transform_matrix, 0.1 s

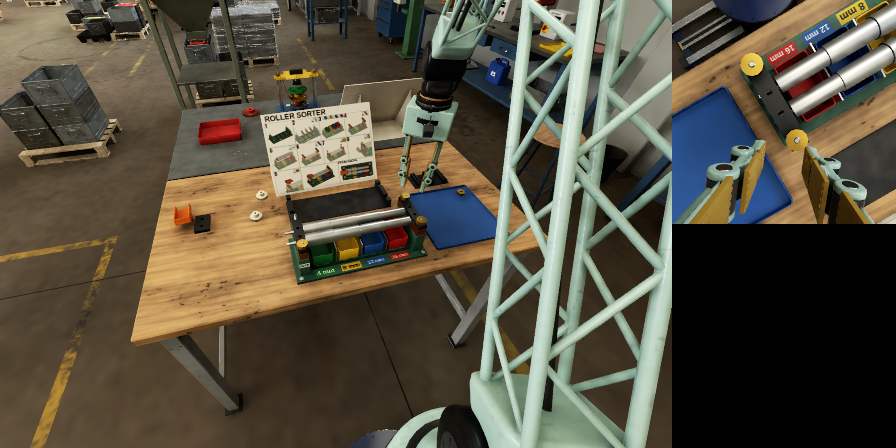R 712 -237 186, -1 2 -100, 62 78 1, 46. Base. Head -15 45. Camera 59 189 738, 68 -18 -71, -26 -97 0
matrix: -0.783 0.622 -0.007 0.712 0.622 0.783 0.017 -0.237 0.016 0.009 -1.000 0.186; gripper: 0.046
base: 0.000 0.000 0.000
head: -0.260 0.785

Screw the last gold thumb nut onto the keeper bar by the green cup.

matrix: -0.848 0.530 0.005 0.729 0.530 0.848 -0.004 -0.289 -0.006 -0.001 -1.000 0.177
head: -0.262 0.785
